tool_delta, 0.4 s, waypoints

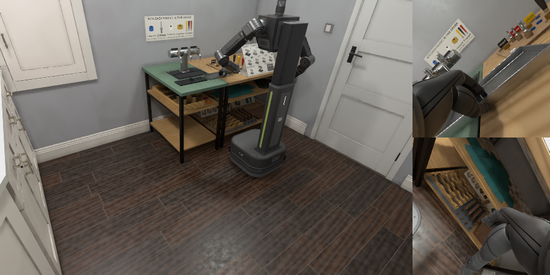R 718 914 2205, 19 98 5, -68 10 73, 81, tips 13 -10 103, 18 89 104, 3 90 105, -11 90 102, -24 88 86. L 190 735 2211, -29 88 37, 55 47 -69, 9, tips 13 -28 105, 18 -50 106, 3 -49 106, -11 -52 102, -23 -52 92. Base. Camera 1515, 3 55 84, 100 -5 0

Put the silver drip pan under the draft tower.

R500500500t500500500i500500500m500500500r500500500l500500500 L500500500500500500491t500490497i500508498m500506498r500511500l500510500 B500500500
